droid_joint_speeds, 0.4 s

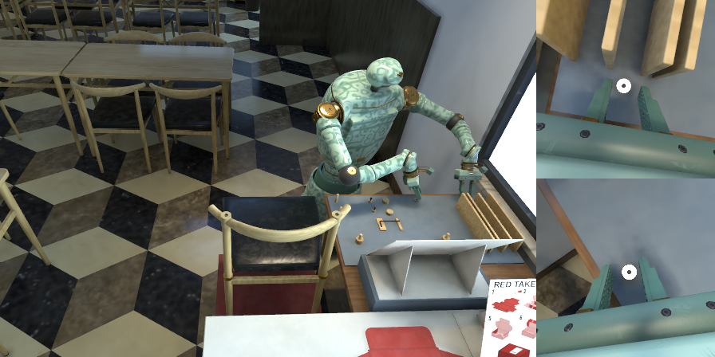R joints 78 11 -82 104 72 -91 -110, 497 87 803, 35 36 -86, 73 -68 1, 35. L joints 60 58 -51 106 82 -79 -140, 591 295 807, 47 -19 -86, -38 -92 0, 35. Torso joints 208. Base. Camera 1349 -1177 1976, -68 36 -65, 43 90 5

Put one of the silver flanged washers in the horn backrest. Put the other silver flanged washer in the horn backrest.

[-0.09, 0.01, -0.05, -0.06, -0.14, 0.11, -0.07, 0.68, -0.07, -0.12, -0.03, -0.17, -0.14, 0.12, -0.10, 0.68, 0.000, 0.000, 0.000, 0.000]
